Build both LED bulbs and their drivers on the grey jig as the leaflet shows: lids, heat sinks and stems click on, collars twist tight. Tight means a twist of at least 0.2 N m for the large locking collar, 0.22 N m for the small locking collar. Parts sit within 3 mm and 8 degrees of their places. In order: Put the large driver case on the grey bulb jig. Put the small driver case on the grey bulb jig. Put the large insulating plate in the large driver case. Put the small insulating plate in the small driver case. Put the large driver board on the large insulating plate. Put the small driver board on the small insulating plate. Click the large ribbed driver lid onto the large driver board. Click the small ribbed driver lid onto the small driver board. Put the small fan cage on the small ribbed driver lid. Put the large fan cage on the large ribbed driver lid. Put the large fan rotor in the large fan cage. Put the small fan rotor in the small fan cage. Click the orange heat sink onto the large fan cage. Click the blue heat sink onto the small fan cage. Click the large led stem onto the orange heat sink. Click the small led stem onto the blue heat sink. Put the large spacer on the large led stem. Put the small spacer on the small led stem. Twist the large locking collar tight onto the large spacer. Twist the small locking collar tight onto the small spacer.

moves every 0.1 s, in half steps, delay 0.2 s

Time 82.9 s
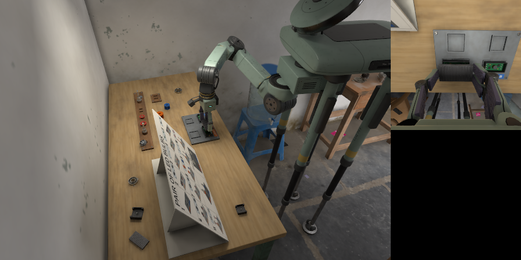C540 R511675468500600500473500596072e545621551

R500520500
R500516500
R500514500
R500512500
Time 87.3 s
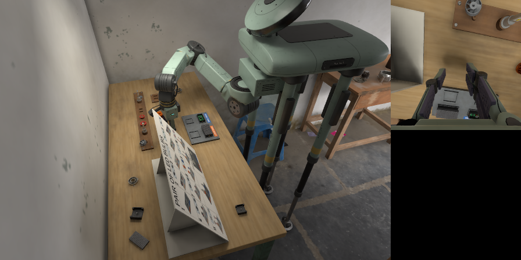C540 R467676455500600500456500590045e492623542

B545492515
B535494512
B523496508
B511498504
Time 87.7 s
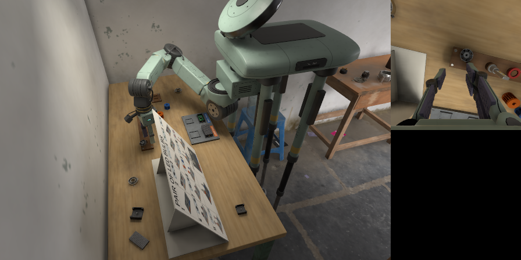C540 R446676447500600500451500587045e466623535

hold
hold
hold
hold
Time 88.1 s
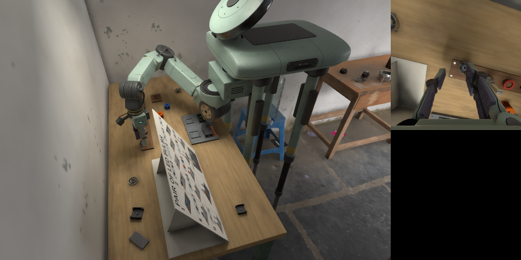C540 R440676444500600500450500586045e459623532

hold
hold
Re496508501
Re484532500
Re471554498
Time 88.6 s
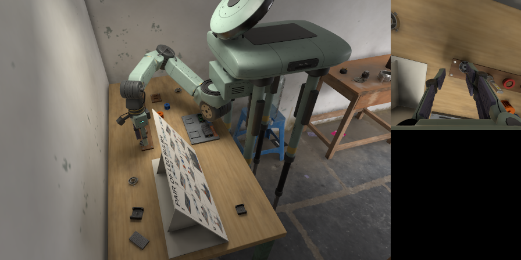C540 R440676444500600500450500586045e459623533

Re464568494
Re465568490
Re470562488
hold
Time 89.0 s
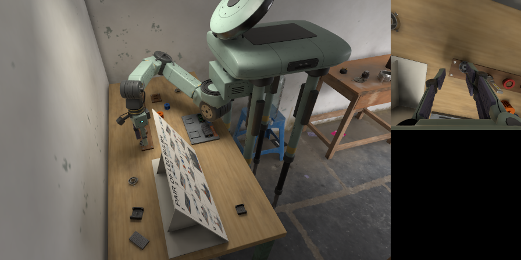C540 R440675444500600500450500586045e454632532

hold
hold
R501496482500490500500e494484486
R501494461500478500500e490460470
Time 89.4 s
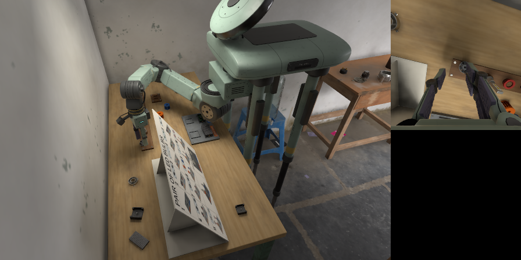C540 R440676444500600500450500586045e451640531

R503492430500460500500e482438447
R505494408499448498500e466454422
R507494394499440498500
R506496388498438499500
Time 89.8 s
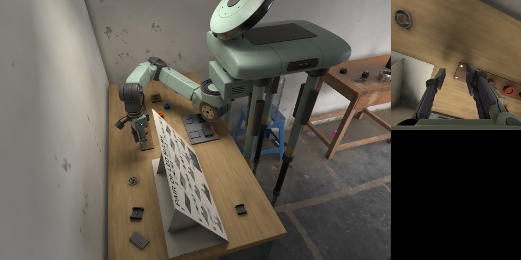C540 R440675437500600500437500578045e448633525

R506496388496436501500
R508498388496436499500
R508500388496436499500
R509500386496438499500
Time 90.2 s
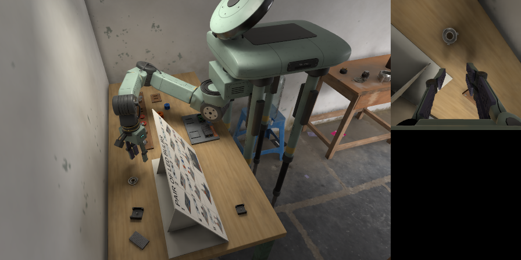C540 R442673414502600500410502544045e439630503

R510500389496438501500
R513498387496436501500
R513500387496436501500
R513502387496438501500
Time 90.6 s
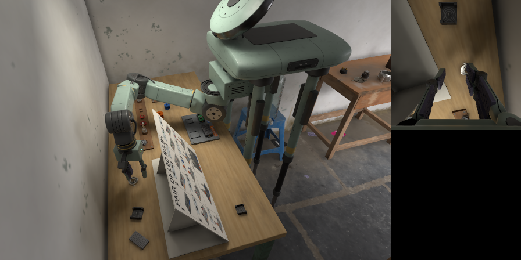C540 R443673394503600499400503506045e434632479

R515502388494436500500
R517502388494436500500
R519504389494436500500
R520506391495438503500
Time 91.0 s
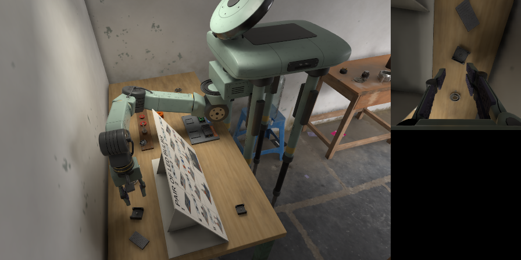C540 R446673371504600499408503461045e436634456

R520508408495448503500
R516508430496460501500
R510510457496476501500
R503514480
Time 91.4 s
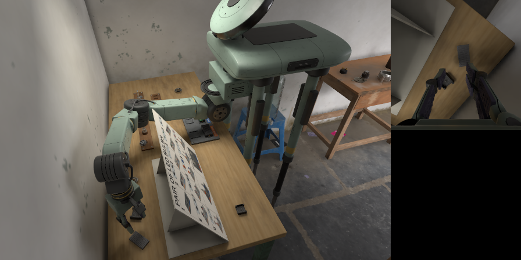C540 R451674346505600498437501423045e443636435

R500514494
R501512498
R501508498500500500500
hold
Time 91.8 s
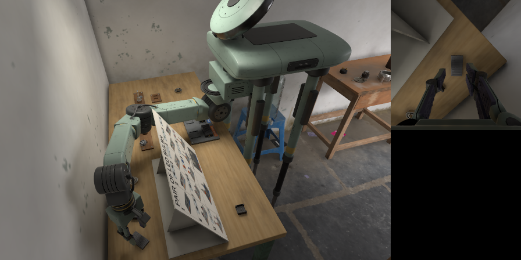C540 R452676341505600497445500416045e445637430

hold
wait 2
R499516498
R499530498
R499538498
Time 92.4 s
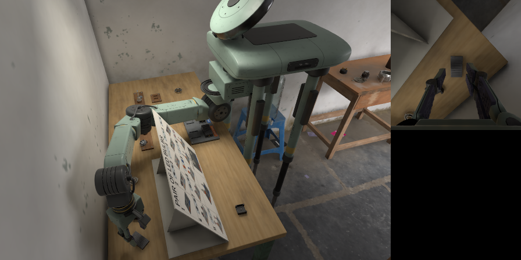C540 R452678340505600497445500416045e445638430

R501536498
R501526498
R500516500
R500508500
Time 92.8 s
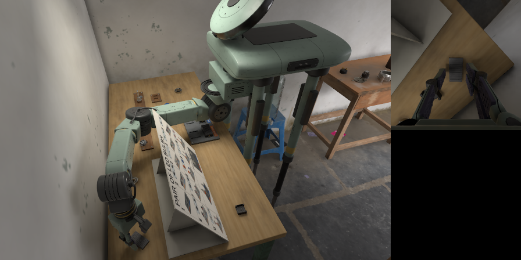C540 R452684340505600497445500416045e445641430

hold
hold
R500500500500500500476
hold
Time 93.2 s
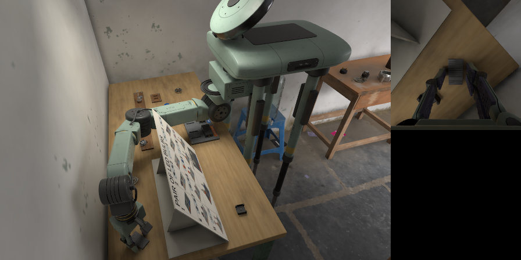C540 R452687340505600497445500416045e444642430

hold
hold
hold
hold
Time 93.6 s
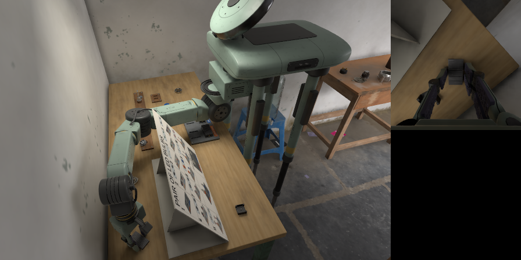C540 R452687340505600497445500416034e444642430

hold
hold
hold
hold
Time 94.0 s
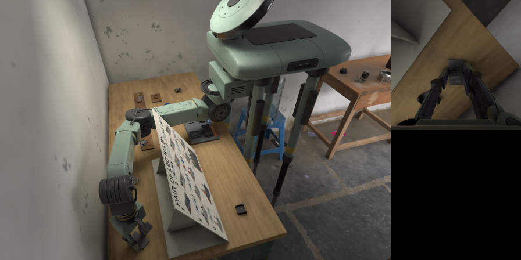C540 R452687340505600497445500416031e444642430

R498486506500502500500
R494470515500504500500
R480462542500508500500
R466464571500510500500e468494564
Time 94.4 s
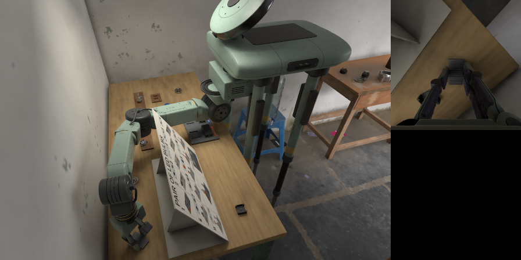C540 R452686340505600497445500417031e444642430

R456468598501514498500e460484597
R454474612501516498500e464468613
R458478621502518499500e470470621
R462480622502516499500e477484618
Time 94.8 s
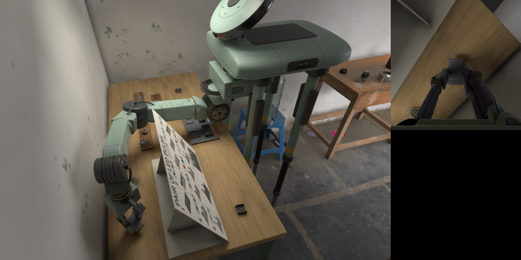C540 R446679353504600496439499421031e439639443

R467484626502516499500
R471484625502516499500
R478486629502516501500
R485488629500516500500
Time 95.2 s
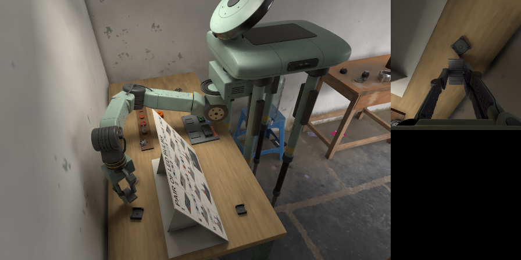C540 R438674378504600495430500428031e433635468

R491490630501518498500e522490629
R497490628502516499500e539472627
R508490629502516499500e548476626
R514492628502516499500
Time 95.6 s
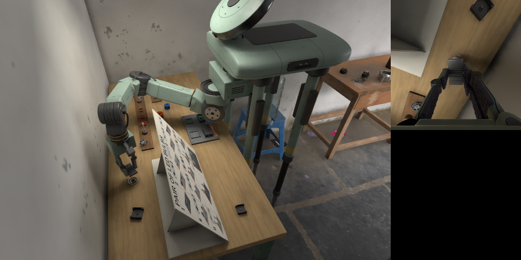C540 R435672404503600494422499437031e435634495

R520494628502518499500
R527496626502516499500e569508617
R535498626501516498500e592490617
R542500624501516498500e604492612
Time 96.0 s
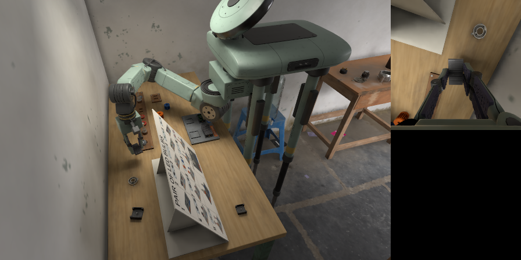C540 R437670430502600495415499447031e446632520

R550500620501518498500e608508605
R555504615502516499500e623500595
R554508602502514499500e623500580
R549510584502512499500e604512560
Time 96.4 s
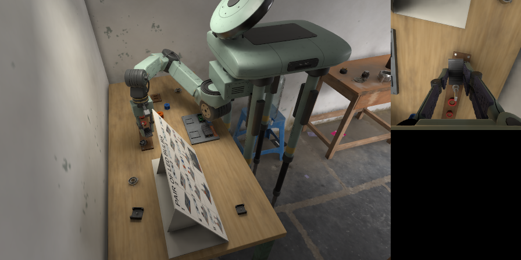C540 R446670456502600494410499457031e466632544

R536512558501508498500e580508539
R521512535501504498500e564488522
R510508515e537482508
hold
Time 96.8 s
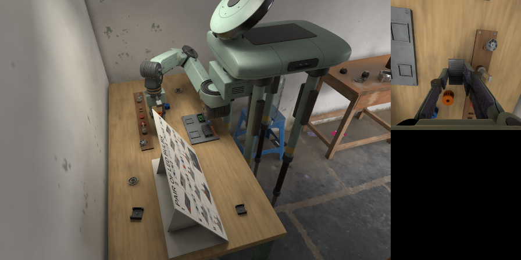C540 R455672472501600495406499465031e488634557

hold
hold
B499500500
B493500499
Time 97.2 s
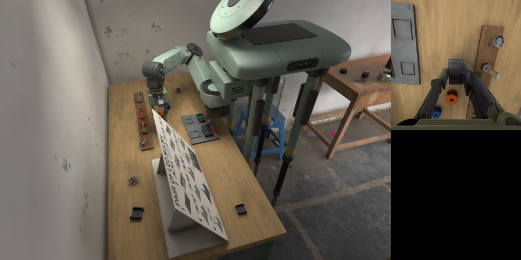C540 R457673475502600495406500466031e493631558

B481501496
B465501493
B452501491
R502498501499502502500 B443502489
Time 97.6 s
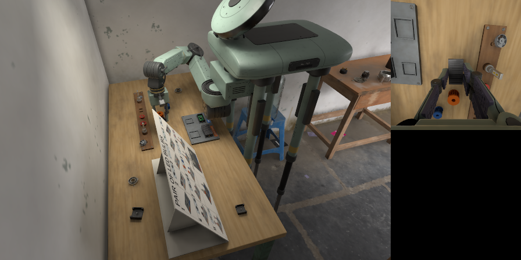C540 R459673476502600495406500466031e496631559

B439502488
R500500500 B437502487
B442502488
B449502490
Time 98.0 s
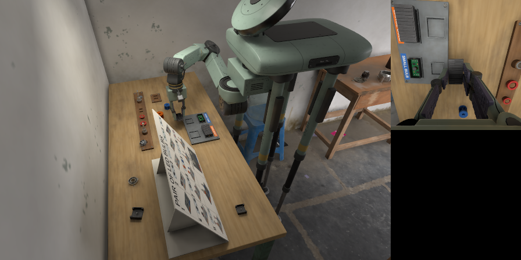C540 R481673485501600495405500470031e520631567

B459502492
B474501495
B489500498
hold
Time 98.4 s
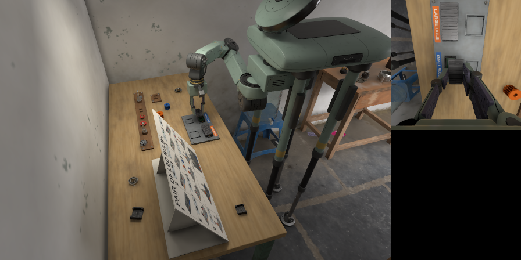C540 R502673493501600494404499473031e544632574

hold
hold
hold
hold
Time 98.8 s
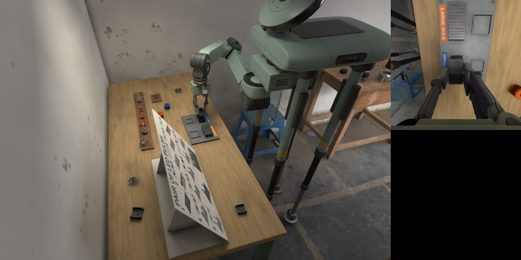C540 R504673494501600495404500473031e547631574

hold
R500512502
R500524502498500500500
R498530502
R498526500
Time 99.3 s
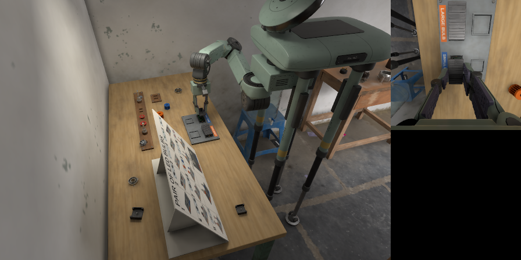C540 R504673494501600495404500473031e547632574

R500522500
R500518500
R500512500
R500512500
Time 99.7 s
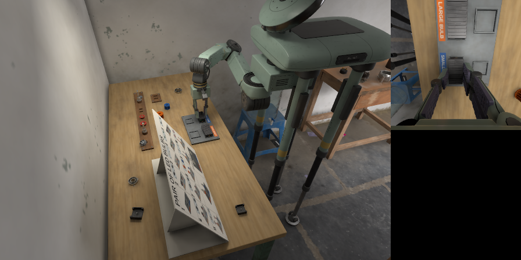C540 R504680494501600494404500473031e547635575

R502516500
R500518500498500498500
R500518500
R502520502
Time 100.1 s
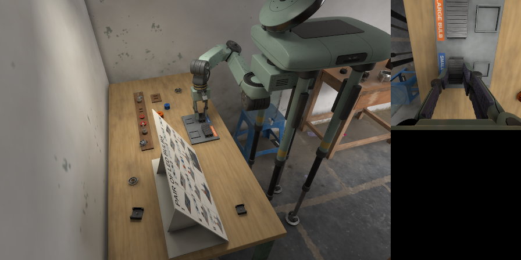C540 R504681494501600494404499473031e547636576

R502520502
hold
hold
R502514502
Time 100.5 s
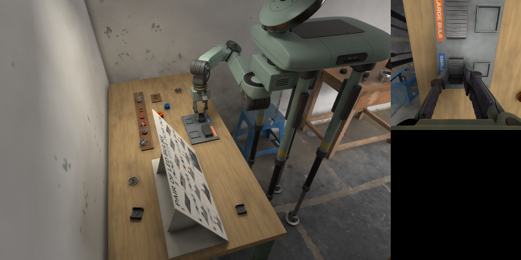C540 R504682494501600494404499473031e546636576

R502506502
R502502502
R502500502500500500510
R502500502500500500509
hold
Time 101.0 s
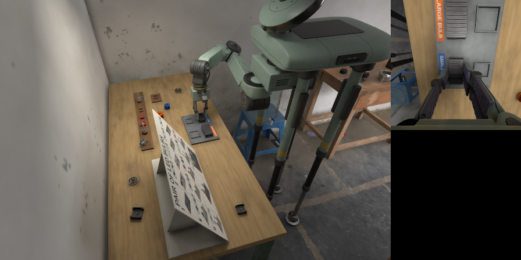C540 R504682494501600494404499473031e547636576

hold
hold
hold
hold
hold
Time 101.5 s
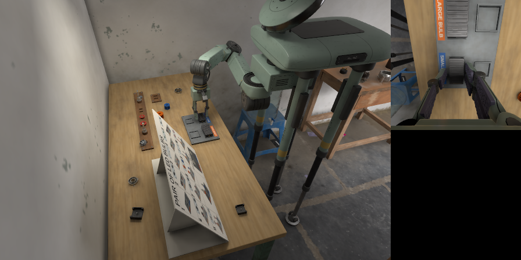C540 R504682494501600494404499473040e547637576

R498500500
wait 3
R501486494500498500500
R503474484500494500500
R511474457500484500500
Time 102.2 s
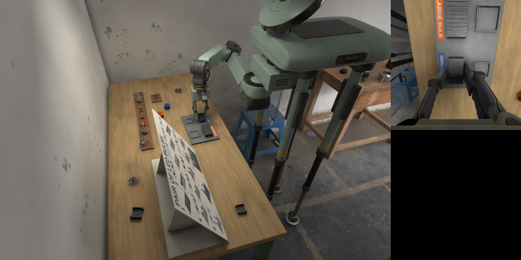C540 R504681494501600494404499473040e547636576

R519482428500474500505
R527488399500466500500e407454448
R531490382500462502500e392446429
R534492374500458502500e376458409
